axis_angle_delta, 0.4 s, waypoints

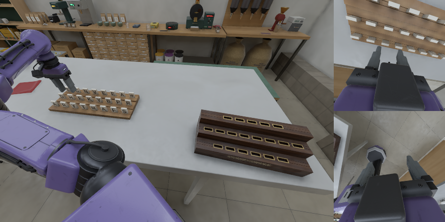R 431 -520 1386, 0 0 -100, -17 -99 0, 94. L 117 768 1185, 0 0 -100, 65 -76 0, 46. Base. Head 45 46. Camera 107 57 1556, 49 49 -72, 71 -71 0

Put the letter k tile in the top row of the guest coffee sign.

right position: 0.0 0.0 0.0; rotation: 0.20 -0.80 -0.56 0.1
left position: 4.2 -0.4 -0.7; rotation: -0.99 -0.15 0.01 0.4; gripper: 4.2
base: 0.1 0.0 -0.1
head: -0.2 -0.1
